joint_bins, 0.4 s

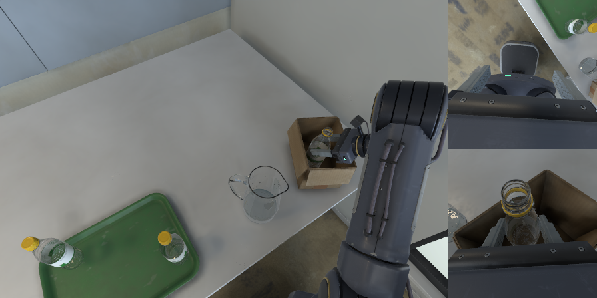R joints 95 36 -21 94 84 72 -144, 75 -683 141, 73 -30 -61, -39 -92 -1, 58. L joints -47 24 -3 76 -13 94 44, 377 -8 464, 0 0 -100, 0 -100 0, 110. Torso joints 540. Camera 267 -151 838, 14 -54 -83, -98 -22 -3

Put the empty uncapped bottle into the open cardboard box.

128 131 129 127 130 127 125 118 128 128 128 128 128 128 128 255 128
